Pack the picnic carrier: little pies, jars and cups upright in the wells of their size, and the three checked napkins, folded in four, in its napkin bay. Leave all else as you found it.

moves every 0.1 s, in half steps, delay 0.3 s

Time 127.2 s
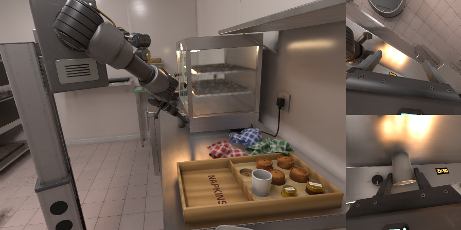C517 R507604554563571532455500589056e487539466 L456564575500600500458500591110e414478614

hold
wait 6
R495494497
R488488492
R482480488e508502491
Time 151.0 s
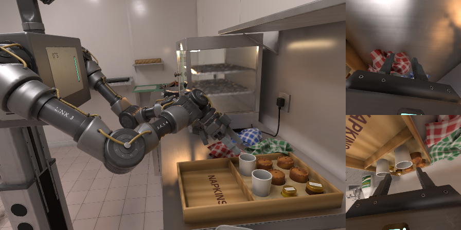C517 R550588416565571473538500593067e462564376 L531608473534594495515500599046e444580500

L514524498
L512520500
L508516499
hold
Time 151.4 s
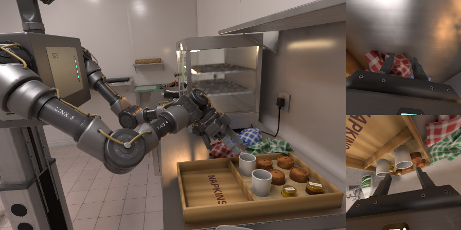C517 R551588415565571473538500593067e462564376 L534613473534594495515500599046e445579497

hold
hold
L500500500500500500492
hold
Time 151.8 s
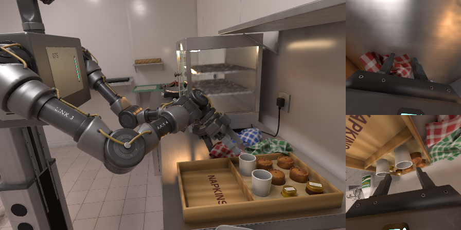C517 R551588416565571473538500593067e462564376 L536616472534594495515500599046e445579496

hold
hold
hold
hold
L500500500500500500493
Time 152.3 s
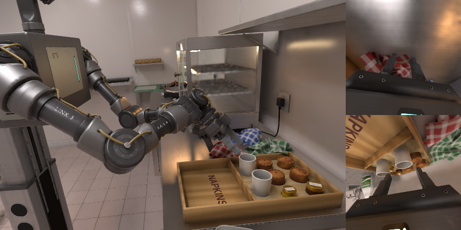C517 R551588415565571473538500593067e462564376 L536616472534594495515500599038e445579496

hold
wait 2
L500500500500500500492
hold
hold
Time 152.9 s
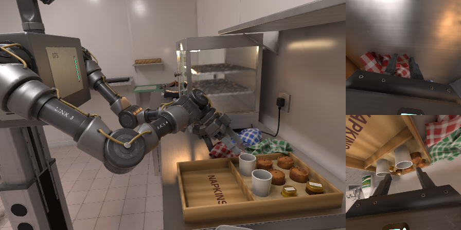C517 R550588415565571473538500593067e462564376 L536616472534594495515500599031e445579495

hold
L500500500500500500492
hold
hold
hold
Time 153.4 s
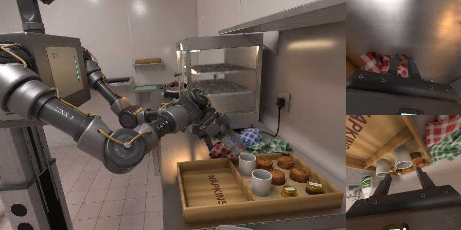C517 R551588416565571473538500593067e462564376 L536616472534594495515500599017e445579495

L500500502500500500494
hold
L500500500500500500497
hold
L498500500500500500507
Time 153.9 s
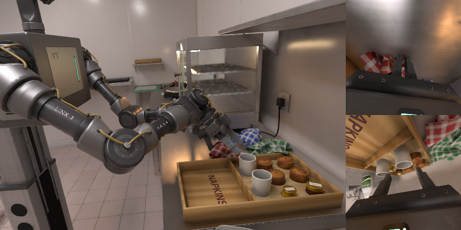C517 R551588415565571473538500593067e462564376 L536616472534594495515500599009e445579495

hold
L500500500
hold
hold
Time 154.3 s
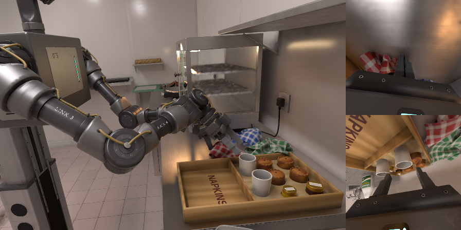C517 R551588415565571473538500593067e462564376 L536616472534594495515500599007e445579496

hold
L500500500500500500495
hold
hold
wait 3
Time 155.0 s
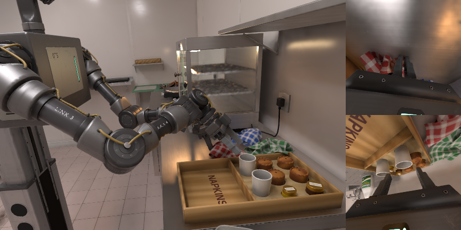C517 R551588415565571473538500593067e462564376 L536616472534594495515500599002e445579496

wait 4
R498502510499494504497 L499496504496502499500
R497506522501488508496 L500492510490504500500
R492508535500480514500 L499488516484508501500
R492510539499476516497 L499486518482510501500
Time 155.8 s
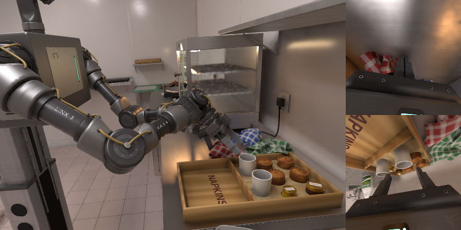C517 R551588416565571473538500593067e462564376 L536616472534594495515500599001e445579496

R493506529500482512500 L498490514488508500500
R498502512499492504497 L499496506e495504503
Le496506512
R500500498500500500497
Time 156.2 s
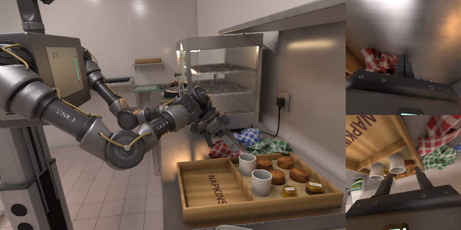C517 R549589422562576481526503597061e461566382 L536614475533593484520510598001e444579493

L500500500e500504510
Le502502512
R498502510499494504497 L499498504496502499500
R498510528500484512500 L500492510486506500500
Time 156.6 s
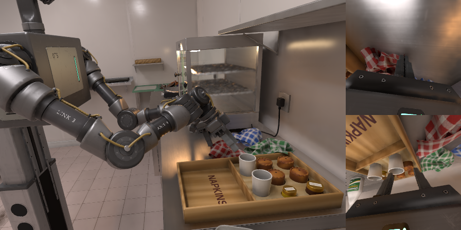C517 R549589423561578483522504597055e461567383 L536613476532593482521511597001e443580494

R495520542499476518497 L498490512484510501500
R494528550497472520500 L498490512488508500500
R496536552495472521497 L500494510
R496542552493472521500 L501496504498500500500
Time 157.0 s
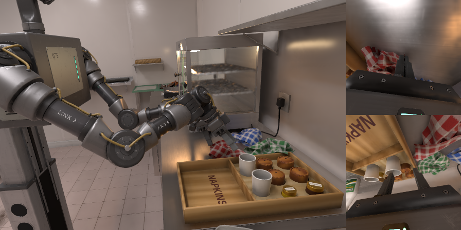C517 R549591426557581487515505599048e460567386 L536612477532592476524517596001e443580494

R497542546493474519497 L500498502
R499534534496480514500
R499522522498488510497
R500510510499494504500
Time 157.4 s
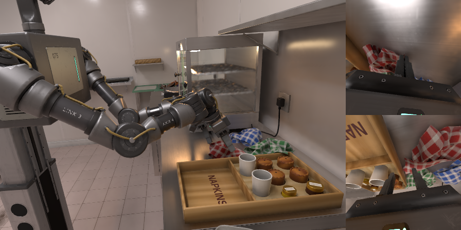C517 R548599437547588494494510599042e462564396 L536611479531591472526521594001e444579492

R500502502500498502497
hold
R500498500500500500497
hold
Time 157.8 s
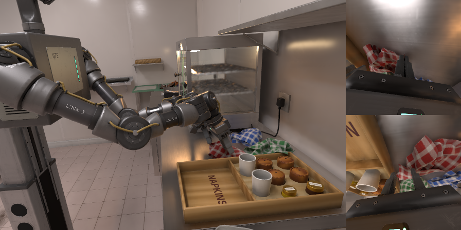C517 R548603441542591496485511598036e464560400 L536611479531591472526521594001e443579492

hold
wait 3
R502508498500500500497
R507516497500500500496
R511524494
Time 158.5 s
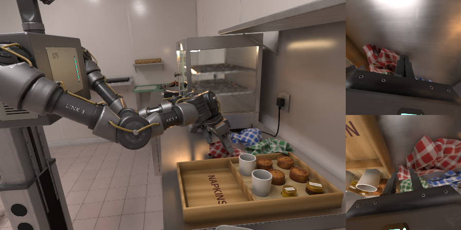C517 R548603441542591496485511598034e464560400 L536611479531591472526521594001e443579492

R515528494500500500497
R515532494
R513530496500500500497
R510526498
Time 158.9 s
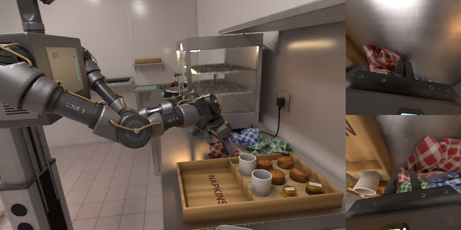C517 R550606440541591496485511598026e464560400 L536611479531591472526521594001e443579492

R510524500
R506520499
R504514499
hold
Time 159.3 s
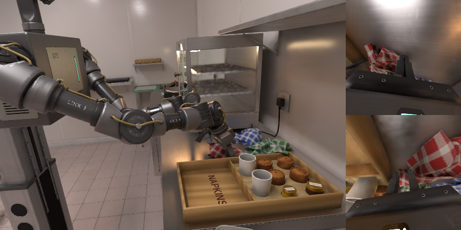C517 R553613439541591496485511598024e466557401 L536611479531591472526521594001e443579492

hold
hold
hold
R500500500500500500489
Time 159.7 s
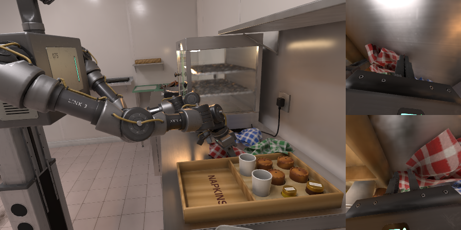C517 R554615439541591496485511598024e466556402 L536611479531591472526521594001e443579492

hold
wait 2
R500500500500500500488
hold
hold
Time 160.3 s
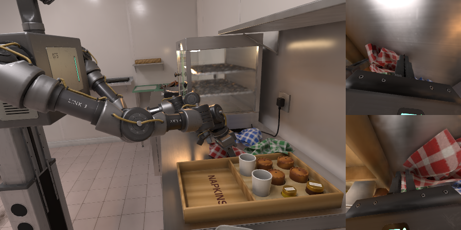C517 R554615439541591496485511598013e466556401 L536611479531591472526521594001e443579492

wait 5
R500498500e501494496 L500496500
R500488500e503484496 L500486500e505484505
R500470500e503468496 L500470500e503468505
R500454500e500458498 L500456500e502456500
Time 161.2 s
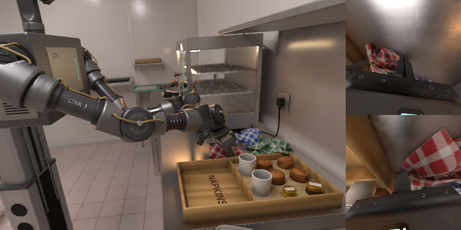C517 R554615439541591496485511598000e466556402 L536611479531591472526521594001e443579492

R498444500e500456498 L498444500e503452496
R498448500e500458498 L498446500e503454496
R500452500e500458498 L500454500e502456498
R500460500e500458498 L500462498e500458500
